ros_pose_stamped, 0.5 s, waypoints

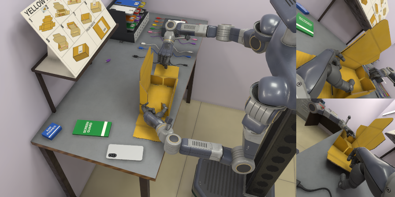R 528 -233 28, -2 37 -93, -4 93 37, 28, tips 17 16 107, 16 76 107, 6 43 74, -9 40 66, -21 39 60. L 507 89 67, 9 -99 -8, -100 -9 -1, 45, tips 19 -5 118, 15 -86 121, 6 -43 74, -10 -41 66, -22 -40 59. Base. Camera 273 907 1005, 21 -65 -73, -96 -29 -2
right_pose: {position: {x: 0.5285, y: -0.2331, z: 0.0275}, orientation: {x: 0.021, y: -0.982, z: -0.187, w: 0.005}}
right_gripper: {position: 0.0282}
right_thumb: {thumb_x: 0.0170, thumb_y: 0.0162, thumb_z: 0.1069}
right_index: {index_x: 0.0162, index_y: 0.0755, index_z: 0.1074}
right_middle: {middle_x: 0.0060, middle_y: 0.0433, middle_z: 0.0744}
right_ring: {ring_x: -0.0095, ring_y: 0.0401, ring_z: 0.0658}
right_little: {little_x: -0.0215, little_y: 0.0391, little_z: 0.0599}
left_pose: {position: {x: 0.5069, y: 0.0890, z: 0.0669}, orientation: {x: 0.539, y: -0.498, z: 0.505, w: 0.454}}
left_gripper: {position: 0.0448}
left_thumb: {thumb_x: 0.0185, thumb_y: -0.0049, thumb_z: 0.1180}
left_index: {index_x: 0.0152, index_y: -0.0860, index_z: 0.1205}
left_middle: {middle_x: 0.0056, middle_y: -0.0435, middle_z: 0.0742}
left_ring: {ring_x: -0.0098, ring_y: -0.0406, ring_z: 0.0659}
left_little: {little_x: -0.0215, little_y: -0.0395, little_z: 0.0592}
base: {forward: 0.0000, left: 0.0000, turn_left: 0.000}

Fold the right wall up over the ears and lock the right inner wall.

right_pose: {position: {x: 0.5285, y: -0.2371, z: 0.0073}, orientation: {x: 0.022, y: -0.988, z: -0.150, w: 0.001}}
right_gripper: {position: 0.0263}
right_thumb: {thumb_x: 0.0165, thumb_y: 0.0178, thumb_z: 0.1063}
right_index: {index_x: 0.0161, index_y: 0.0756, index_z: 0.1073}
right_middle: {middle_x: 0.0058, middle_y: 0.0433, middle_z: 0.0739}
right_ring: {ring_x: -0.0095, ring_y: 0.0400, ring_z: 0.0657}
right_little: {little_x: -0.0213, little_y: 0.0391, little_z: 0.0600}
left_pose: {position: {x: 0.5073, y: 0.0884, z: 0.0535}, orientation: {x: 0.541, y: -0.501, z: 0.500, w: 0.454}}
left_gripper: {position: 0.0524}
left_thumb: {thumb_x: -0.0025, thumb_y: 0.0011, thumb_z: 0.1150}
left_index: {index_x: 0.0092, index_y: -0.0890, index_z: 0.1184}
left_middle: {middle_x: 0.0064, middle_y: -0.0436, middle_z: 0.0746}
left_ring: {ring_x: -0.0098, ring_y: -0.0407, ring_z: 0.0658}
left_little: {little_x: -0.0213, little_y: -0.0396, little_z: 0.0593}
base: {forward: 0.0000, left: -0.0001, turn_left: 0.000}
